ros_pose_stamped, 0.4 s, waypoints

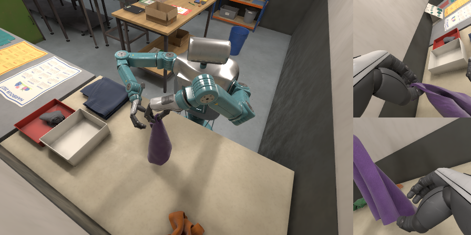R 555 -77 985, 4 94 -34, 100 -4 0, 39, tips 15 19 124, 21 74 125, 4 74 125. L 636 45 1196, 14 -20 -97, -56 79 -24, 0, tips 18 -42 123, 23 -56 125, 5 -52 122. Base. Camera 923 282 1684, -55 -29 -79, -54 84 7
right_pose: {position: {x: 0.5554, y: -0.0774, z: 0.9854}, orientation: {x: -0.589, y: -0.569, z: -0.413, w: 0.397}}
right_gripper: {position: 0.0393}
right_thumb: {thumb_x: 0.0153, thumb_y: 0.0194, thumb_z: 0.1242}
right_index: {index_x: 0.0211, index_y: 0.0738, index_z: 0.1251}
right_middle: {middle_x: 0.0040, middle_y: 0.0736, middle_z: 0.1252}
left_pose: {position: {x: 0.6362, y: 0.0445, z: 1.1965}, orientation: {x: -0.301, y: 0.946, z: -0.116, w: 0.036}}
left_gripper: {position: 0.0000}
left_thumb: {thumb_x: 0.0180, thumb_y: -0.0416, thumb_z: 0.1228}
left_index: {index_x: 0.0226, index_y: -0.0560, index_z: 0.1248}
left_middle: {middle_x: 0.0045, middle_y: -0.0519, middle_z: 0.1224}
base: {forward: 0.0000, left: 0.0000, turn_left: 0.000}

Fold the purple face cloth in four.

right_pose: {position: {x: 0.5548, y: -0.0739, z: 0.9840}, orientation: {x: -0.578, y: -0.580, z: -0.406, w: 0.405}}
right_gripper: {position: 0.0373}
right_thumb: {thumb_x: 0.0153, thumb_y: 0.0204, thumb_z: 0.1242}
right_index: {index_x: 0.0211, index_y: 0.0728, index_z: 0.1251}
right_middle: {middle_x: 0.0040, middle_y: 0.0735, middle_z: 0.1253}
left_pose: {position: {x: 0.6394, y: 0.0436, z: 1.1959}, orientation: {x: -0.260, y: 0.958, z: -0.117, w: 0.030}}
left_thumb: {thumb_x: 0.0175, thumb_y: -0.0600, thumb_z: 0.1147}
left_index: {index_x: 0.0198, index_y: -0.0426, index_z: 0.1194}
left_middle: {middle_x: 0.0047, middle_y: -0.0510, middle_z: 0.1221}
base: {forward: 0.0000, left: 0.0001, turn_left: 0.000}
